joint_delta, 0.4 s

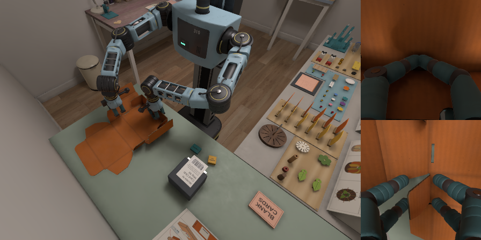R joints 80 12 -86 58 -108 98 141, 565 -117 62, -2 -24 -97, 9 97 -24, 29, tips 18 -23 131, 19 23 131, -19 23 131, -19 -23 131. L joints 75 23 -91 97 -104 85 -19, 424 36 16, -2 0 -100, -6 -100 0, 0, tips 19 2 129, 19 -7 129, -19 -5 130, -19 5 130. Torso joints 656. Base. Camera 752 515 752, -43 -40 -81, -68 73 0

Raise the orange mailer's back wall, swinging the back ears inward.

R500497500493500499496499t500500500i500500500m500485496r500514496 L494495498484505497489500t501478487i500533477m500532476r500468476 B500500500
